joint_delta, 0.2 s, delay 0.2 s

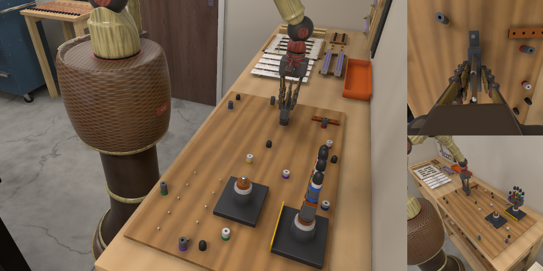R joints -25 35 36 76 0 33 -70, 592 259 102, 0 0 -100, 100 7 0, 26. Torso joints 416. Base. Camera 783 -794 693, -37 72 -58, 89 46 0

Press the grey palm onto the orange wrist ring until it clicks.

R501488498507500507499474 B500500500
